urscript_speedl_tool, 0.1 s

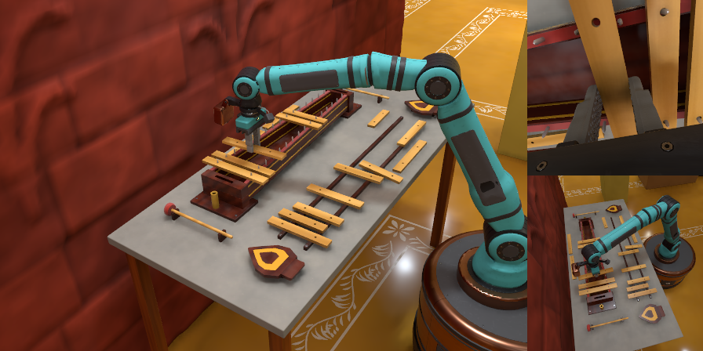R -82 906 1511, 0 100 1, -54 1 -84, 29. Base. Camera 1800, -3 56 83, 100 5 0

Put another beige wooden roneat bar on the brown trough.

speedl(in_tool([-0.002, 0.004, -0.004, 0.00, 0.00, 0.00]), a=5)
rq_move(255)
set_base([0.000, 0.000, 0.00])
